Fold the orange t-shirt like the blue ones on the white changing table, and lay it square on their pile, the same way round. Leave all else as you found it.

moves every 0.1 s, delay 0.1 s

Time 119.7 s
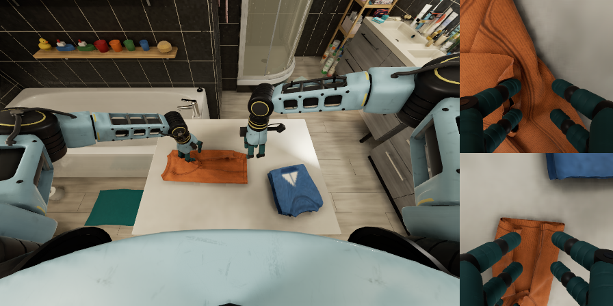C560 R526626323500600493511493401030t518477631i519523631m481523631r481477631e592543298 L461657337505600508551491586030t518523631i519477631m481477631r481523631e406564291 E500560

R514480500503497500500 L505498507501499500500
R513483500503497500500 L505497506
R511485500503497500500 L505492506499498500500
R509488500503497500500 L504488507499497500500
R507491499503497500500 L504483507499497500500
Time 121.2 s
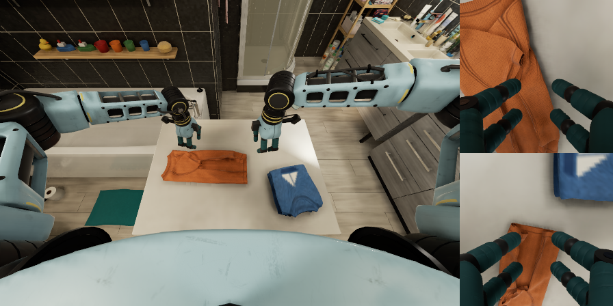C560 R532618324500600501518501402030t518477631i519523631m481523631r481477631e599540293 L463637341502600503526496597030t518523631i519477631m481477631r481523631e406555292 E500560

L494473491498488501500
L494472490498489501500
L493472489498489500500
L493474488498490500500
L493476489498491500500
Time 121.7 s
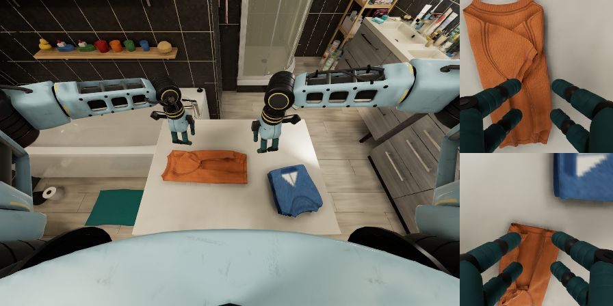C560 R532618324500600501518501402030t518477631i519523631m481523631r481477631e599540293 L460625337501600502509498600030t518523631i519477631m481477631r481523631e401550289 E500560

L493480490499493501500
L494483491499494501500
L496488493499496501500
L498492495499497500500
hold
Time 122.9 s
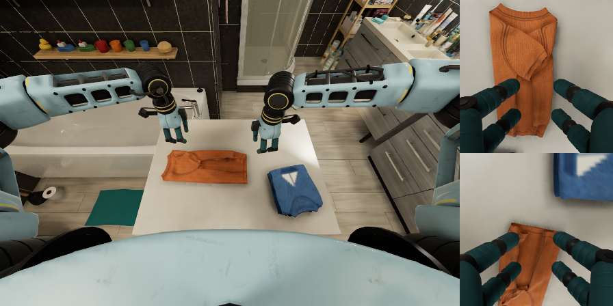C560 R532618324500600501518501402049t518467631i519532632m481532632r481468631e599540294 L457618333500600500499500600049t518533632i519468631m481468631r481532631e398548286 E500560

R489512499500502500500 L496512495
R484517499500502500500 L494517494
R480520500500502500500t500498500 L493521493t500503500
R476524499500503500500e476509513 L492524492
R475526500501504500500 L491526492e497507497
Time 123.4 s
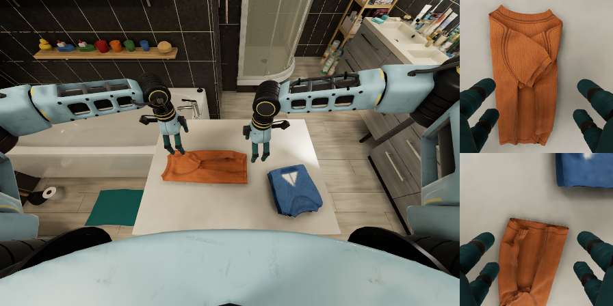C560 R524626324500600500515500401085t518449631i519550631m481550631r481450631e591543298 L455626331500600500499500600084t518551631i519450631m481450631r481550631e396551285 E500560

R475527499501504500500 L491528491
R477527499501504501500 L491527491
R478527499500503501500 L492527492500500501500
R480526499500504501500 L493526493
R482525500501504501500 L494526493
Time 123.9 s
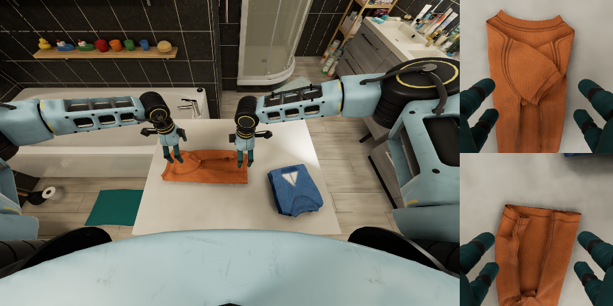C560 R514638324500600499509499400085t518449631i519551631m481550631r481449631e580550303 L451638328500600500499500600085t518551631i519450631m481449631r481550631e395554283 E500560

R484525499501504500500 L495524494
R487524499501503500500 L495523495
R489524499500503500500e483514502 L496523495
R491523499500503501500 L497522496
R493522499 L498521496
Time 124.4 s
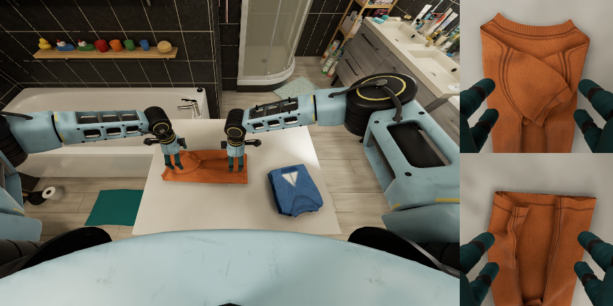C560 R508649324500600499503499400085t518449631i519551631m481550631r481449631e572557304 L449649326500600500499500600085t518551631i519450631m481449631r481550631e396558283 E500560

R495521499501502501500 L498520497
R496519499 L499519497
R497518499501501500500 L499517498
R497515498 L499514497
R498512499 L500511498
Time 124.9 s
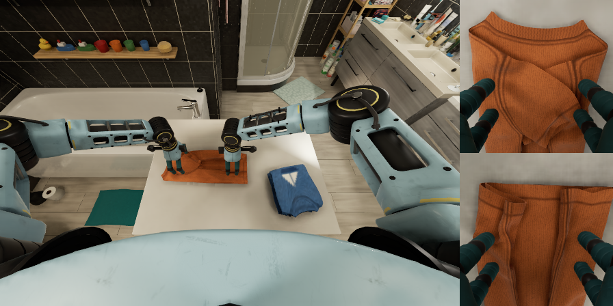C560 R505658324500600500501500400085t518449631i519551631m481550631r481449631e568563304 L448658325500600500499500600085t518551631i519450631m481449631r481550631e397562284 E500560

R499509499 L500509498
R500507499500501500500 L501506499
R501504499
L501501499
L501500499
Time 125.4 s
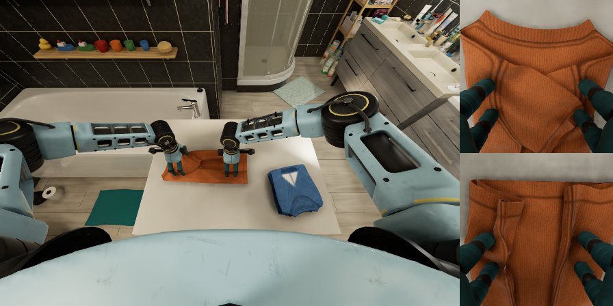C560 R505661324500600500501500400085t518449631i519551631m481550631r481449631e566565303 L448661325500600500499500600085t518551631i519450631m481449631r481550631e398564284 E500560

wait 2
R501500499
L501500499
R501501499
R501501499 L501501499
R501502499 L500501499
L500501499
R501501499 L501501499
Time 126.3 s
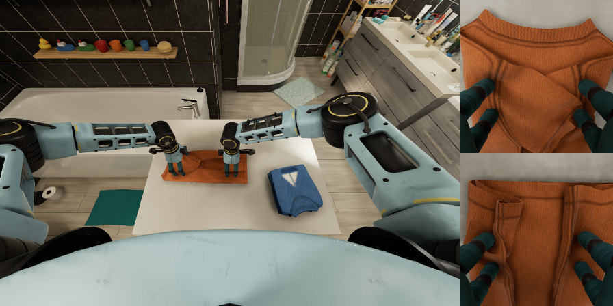C560 R505662324500600500500500400085t518449631i519551631m481550631r481449631e566566303 L448661325500600500499500600085t518551631i519450631m481449631r481550631e398564284 E500560

R501501499 L501501499
R501502499 L501501499
hold
L501501499
hold
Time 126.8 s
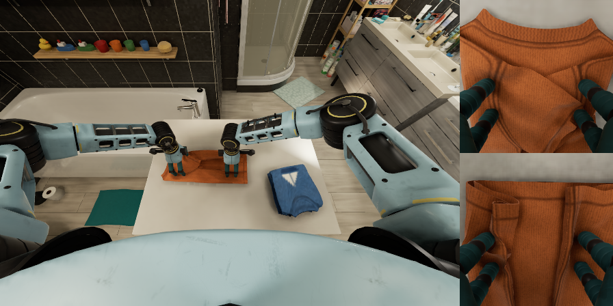C560 R505663324500600500500500400085t518449631i519551631m481550631r481449631e566566303 L448662325500600500499500600085t518551631i519450631m481449631r481551631e398564284 E500560

hold
R500500499
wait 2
R501500499
L500500499
R501501499
L500501499
R501501499 L501501499
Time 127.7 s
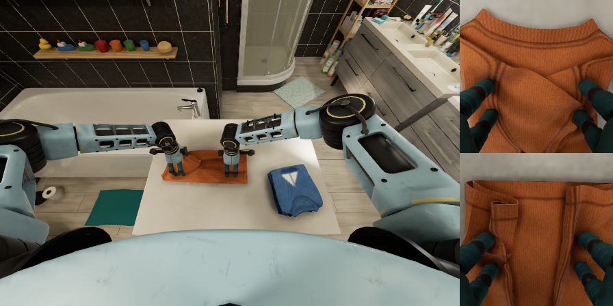C560 R505663325500600500500500400085t518449631i519551631m481551631r481449631e566567303 L447662325500600500499500600085t518551631i519450631m481449631r481551631e398564285 E500560

R501501499 L501501499
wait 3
L501501499
R501501498
R501501497500501500500 L501500500500501500500
R502501495500503500500 L502500501500503500500
R503501492500505500500 L503500503500505500500
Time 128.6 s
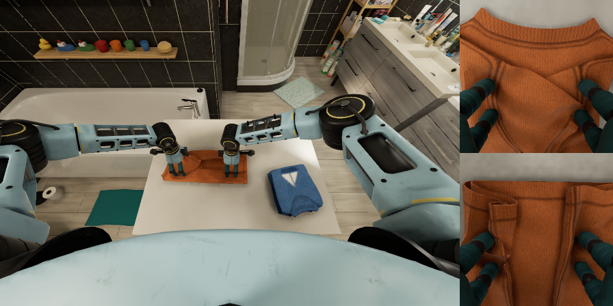C560 R505663324500600500500500400085t518449631i519551631m481551631r481449631e566567303 L448663325500600500500500600085t518551631i519450631m481449631r481551631e398565285 E500560

R504501489500507500500r500501500 L504500504500507500500
R504501487500509500500i500500499 L505500505500509501500r500499501
R504501485500510500500 L506500505500510501500
R504501484500511500500 L507500505500511500500
R504501484500511500500 L507501506500510500500m500501501r500499500
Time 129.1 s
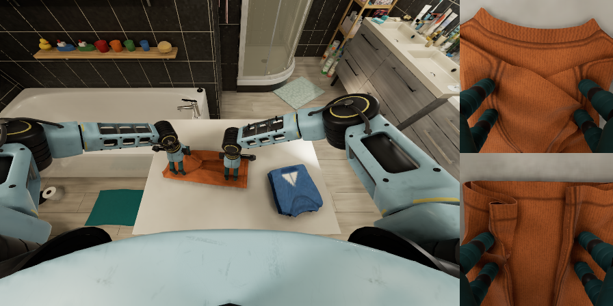C560 R506663320500600500488500401085t518449631i519550631m481551631r481449631e568566303 L449663328500600500512500599085t518551631i519450631m481449631r481551631e401565287 E500560

R503501485500511500500m500500499 L508501506500510500500
R503501485500510500500 L508500505500511500500
R503501485499510500500 L508500505500511500500
R503501485499510500500i500501501r500501501 L508501505500511501500
R502501485500511500500t501501500 L509501505500510501500r500501500
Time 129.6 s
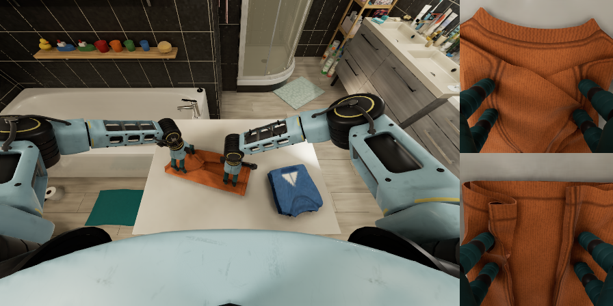C560 R507663314500600500472500404085t518449631i519550630m481550630r481449631e571566303 L452663331500600500528500596085t518551631i519450631m481449632r481550631e404566289 E500560

R502501485500511500500 L509501505500510501500m500502500
R502502485500511500500m500501500 L510501505500510500500
R502502486499510500500t500501500m500501501 L510501505500510500500
R501501487499509500500 L509500504500509500500
R501501489500507500500r500502500 L508501503500507500500m500501500
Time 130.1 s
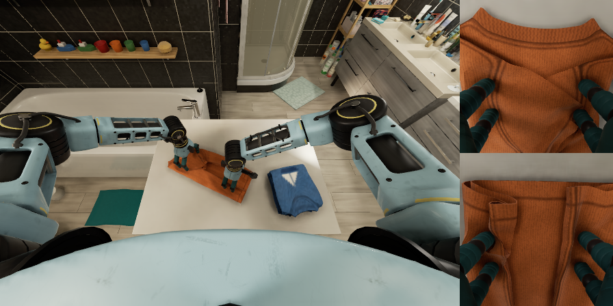C560 R507663308500600500457500410085t519450631i519551631m481551631r481449632e572567303 L456663333500600500543500590085t518551631i519450631m481450631r481550631e407566292 E500560

R501501492500505500500 L506501501500505500500m500501499
R501502495500503500500 L504501500r500501500
Rt499500500 L502501499500502501500
hold
R501501498r500501499
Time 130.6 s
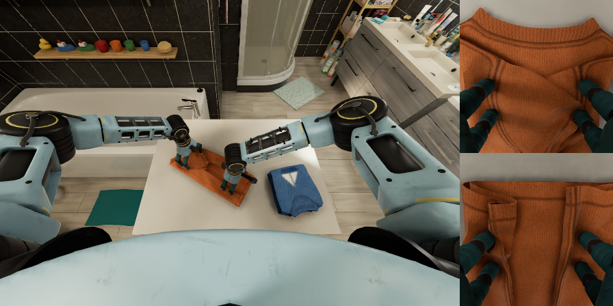C560 R507663306500600500452500412085t519450631i519551631m481551631r481450631e572567303 L458663334500600500548500588085t518551631i519450631m481450630r481551631e408567292 E500560

L501500499500500500500
Rt500501501
Rm500499500r500501500 Lm500500501
hold
R501501498500501500500 L501501499
R501501497500502500500 L502501499500501500500
R501502496500503500500r500500501 L503501500500502500500
R501501494500504500500 L505501501500504500500
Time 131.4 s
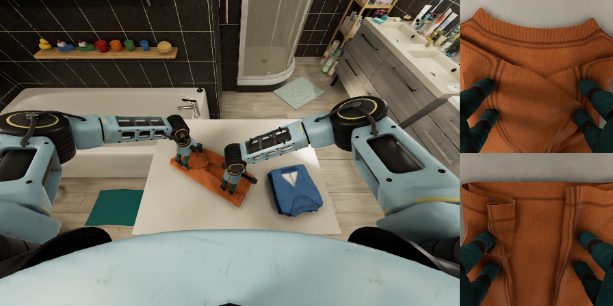C560 R507663305500600500451500413085t518449632i519551631m481550631r481450631e572567303 L458663334500600500549499587085t518551631i519450631m481449631r481551631e408567292 E500560

R501501492500505500500t501501500 L506501502500506501500
R501502490500507500500 L508501502500507501500
R501502488500509500500m500501500 L511501503500509500500
R501501487500510500500 L513501503500510500500m500502500
R500501486500511500500t500501499 L514501504500511500500
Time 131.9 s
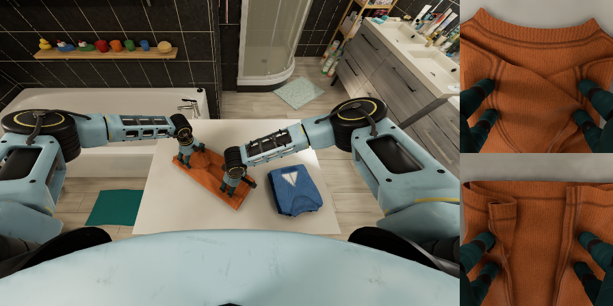C560 R507663302500600501443500418085t519450631i519551631m481550631r481449631e573568302 L461663336500600500558500582085t518551631i519449631m481449631r481551631e412567294 E500560

R500502486500512500500 L515501504500511501500
R500502486499512500500 L515501503500511501500
R500501487500512500500i500500499 L516501503500512500500
R499501486500512500500t499500500 L516501502500512500500
R499501486500512500500 L516501502500512500500
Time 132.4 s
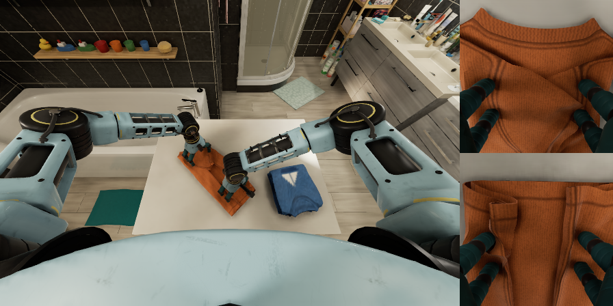C560 R507663296500600500429500430084t519450630i519550631m481550631r481449631e573570302 L468663338500600500571500570085t518551631i519449631m481450631r481551631e417568297 E500560

R499501487500512500500t500499501 L516501502500512500500r500499500
R498501488500512500500 L517501502500512500500
R498501488500512500500 L518501502500512501500
R498501488499512500500i500501501r500501500 L518501501501511501500m500501501
R498501488499512500500 L519501501501511500500r500501500
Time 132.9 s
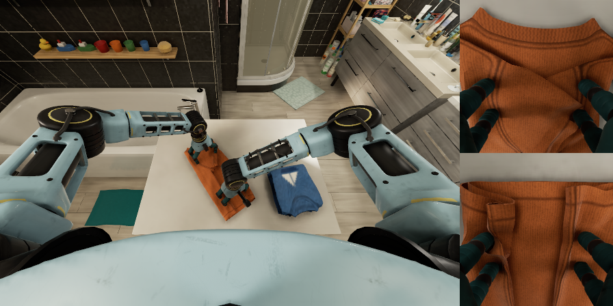C560 R506663291500600501417500444085t519449631i519550630m481550631r481449631e573573301 L475663339500600500583500556085t518551631i519449631m481450631r481550631e423569299 E500560

R498501489500512500500t500501500m500501500 L519501500500512500500
R498502490500512500500 L519501500500512500500m500501500
R498502490500512500500 L519501500500512500500
R498501490500512500500t500501500 L520501500500512500500
R498501490500512500500 L520501499500512500500
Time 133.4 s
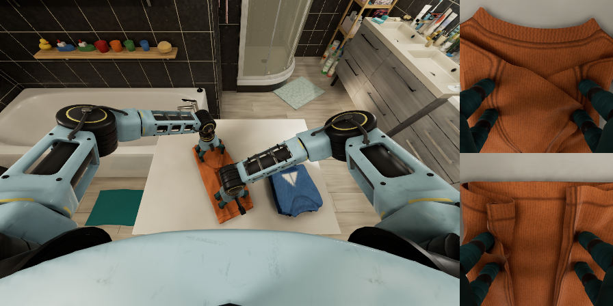C560 R505663287500600500409500460085t519449631i519551631m481551631r481450631e572576300 L483663340500600500591500541085t518551631i519449631m481449631r481550631e429570300 E500560

R498501491500512500500t500501500 L520501498501512500500r500502501
R498501492500512500500 L520501498501511500500m500502500
R498501492500512500500 L520501498501511500500
R498501492500512500500 L520501497500512501500r500501500
R498502493500511500500 L521501497500512501500
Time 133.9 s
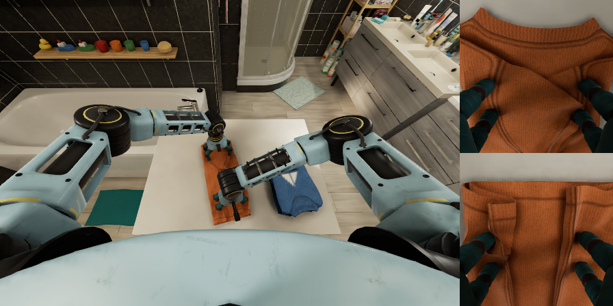C560 R504663284500600500403500477085t519450631i519551631m481551631r481450631e572578299 L491663340500600500597500524085t518551631i519449631m481450631r481551632e436572301 E500560

R498501494500511500500 L521501497500511500500
R498501495500510500500 L519501497501510500500
R498501495500510500500 L516501497501509500500
R498502496500508500500 L514501496501508500500
R499501497500506500500 L511501497500506500500r500501499
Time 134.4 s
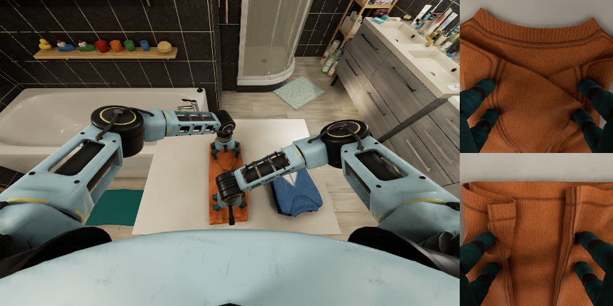C560 R503663282500600500400500492085t519450631i519551631m481551631r481450631e572580298 L499663339500600500600500508085t518551631i519449631m481450631r481551631e443573301 E500560

R499501498500504500500r500500499 L508501497500504500500
R500501498500503500500 L505501498m500501500
L503501498
Ri500500499r500499500 L501501498500501500500m500501500
Rm500500499
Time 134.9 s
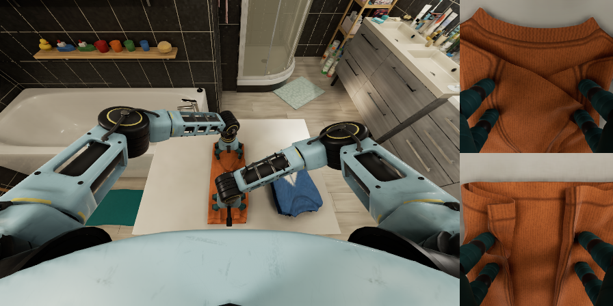C560 R503663281500600500400500497085t519450631i519551631m481551631r481450630e572581298 L502663339500600500600500503085t518551631i519449631m481450631r481551631e445573301 E500560

Lm500501500
Rr500500501
Rm500499500 Lm500500501r500500501
Ri500500501
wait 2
R500496499m500500501 L500495499m500501500
R500490499 L500490499t500498500i500505500m500504500r500496500
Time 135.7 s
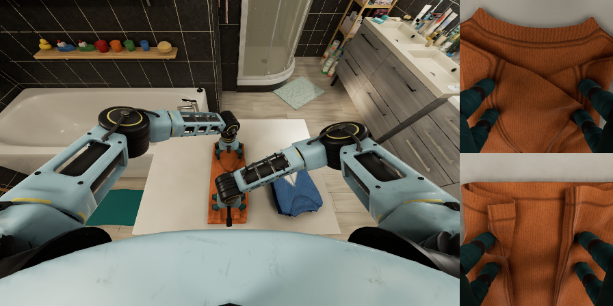C560 R503663281500600500400500497085t519450631i519551631m481551630r481449631e572581298 L502663339500600500600500502085t518551631i519449631m481449632r481551631e445573301 E500560

R500486499 L500485499t500493501i500511501m500510501r500489501
R500484499 L500483498t500489500i500518500m500516500r500482500
R500483499 L500483498t500502500i500496500m500497500r500503500
R500484499 L500485498m500493499r500508499
R500489499 L500489499t500507499
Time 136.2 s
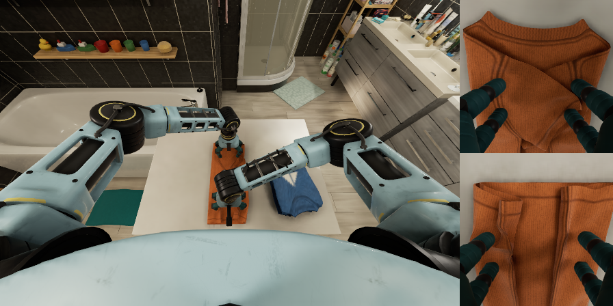C560 R503657281500600500400500497084t519450631i519551631m481551631r481449631e573578299 L502656338500600500600500502071t518546632i519458632m481457632r481542632e442569302 E500560

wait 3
Lm500499500
hold
hold
R499501500
hold
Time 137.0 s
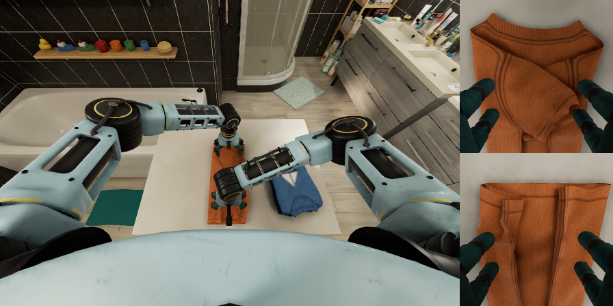C560 R502655281500600500400500497084t519450631i519551631m481551631r481449631e573578299 L502655338500600500600500502085t518550631i519449631m481450631r481550631e442568302 E500560

hold
hold
R501499499t500506500i500495500m500495500r500505500 L498499498500499500500t500493500i500505500m500505500r500494500
R502498498500498500500t500512500i500489500m500489500r500511500 L497498496500498500500t500487500i500511500m500511500r500488500
R505497498500495500500t500512500i500489500m500489500r500511500 L494496493500496500500t500487500i500511500m500511500r500488500
R507497497501493500500t500512500i500489500m500489500r500511500 L490495490500495500500t500488500i500511500m500511500r500488500
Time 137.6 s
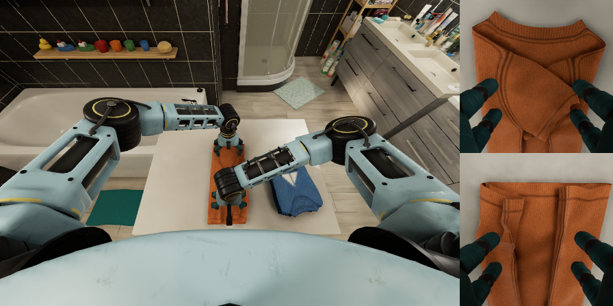C560 R503655281500600500400500495067t519460631i519543631m481543631r481457631e573577299 L501654337500600500600500505066t518540631i519457631m481458631r481542631e440568302 E500560

R510496496501490500500t500512500i500489500m500489500r500511500 L486493486500492500500t500488500i500511500m500511500r500488500
R512495496501488500500t500512500i500488500m500488500r500511500 L483492483499490500500t500488500i500511500m500512500r500488500
R514494495501485500500t500505500i500488500m500488500r500512500 L481491479499488500500t500495500i500512500m500512500r500489500
R516494495501483501500t500505500i500495500m500495500r500506500 L479491476498486500500t500495500i500505500m500505500r500495500
R516494494501481501500t500503500i500494500m500494500r500506500 L478491473498485500500i500506500m500506500r500496500
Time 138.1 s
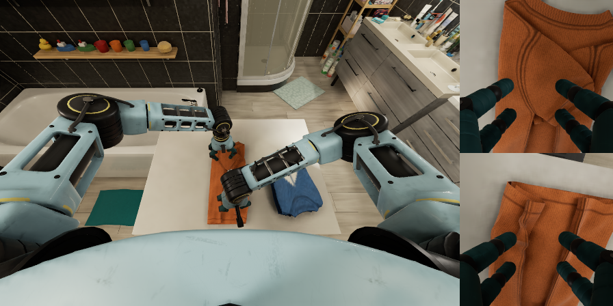C560 R509653279499600501403499475040t519472631i519528632m481528632r481471632e578574300 L494651330501600500598499520039t518527631i519471632m481472631r481527631e430564302 E500560

R516494494501480500500t500504499i500494499m500494499r500505499 L479491471498484501500t500496500i500505499m500505499r500495499
R515495493501479500500t500511497i500482495m500482495r500518495 L482492471498484501500t500490497i500517495m500517495r500484495
R513495493502480500500t500501500i500498500m500498500r500502500 L484494471498484500500t500501500i500502500m500501500r500499500
R511496493502480500500t500498501 L487496470498483500500t500502501
R509497493501480500500i500507502m500507502e504489502 L490497470498483500500i500494502
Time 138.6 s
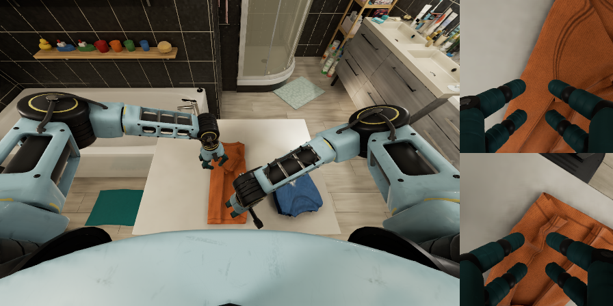C560 R515650277497600503415500447026t519478631i519520630m481520630r481479630e583569300 L486648318501600498590499544027t518523631i519479630m481479630r481521630e418562298 E500560

R506498493501479500500e502489503 L493498469498481500500
R504499493501479500500e500491503 L495500468498480499500
R502499492501480501500r500499500e496492502 L496500467498479499500
R501500491501480501500 L496501466498478499500
R500501490500480501500 L497501466498478499500
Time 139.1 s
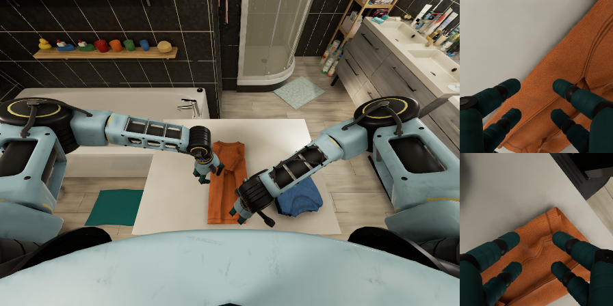C560 R517650274495600504437500423032t519476631i519524631m481524631r481476631e583565301 L484647304504600497572500569032t518524631i519476631m481476631r481524631e412563295 E500560

R500502490500480501500 L497501466498478499500
R499503490500480500500 L498501466498478499500
R499503490501479501500 L498501467499478499500e493506494
R499503491501479501500 L499502468499478499500
R499503492501480501500 L499502469499478499500
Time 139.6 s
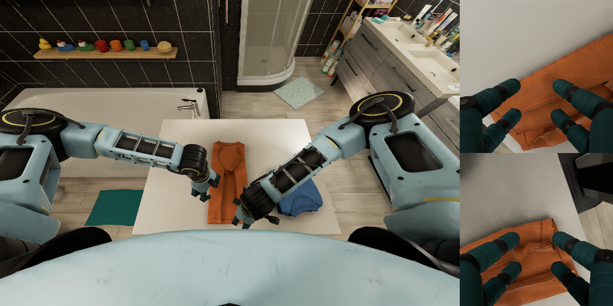C560 R516651270493600503464500407032t519476631i519524631m481524631r481475631e580563302 L483648289507600497544500590032t518524631i519476631m481475631r481524631e408566292 E500560

R499504493500480501500 L500503471499481499500
R499504494500480501500 L501504473499484500500
R499504496500483501500 L503506474499486500500
R499504498500487500500 L506507475499487500500
R498504499500491500500 L508509476500488500500
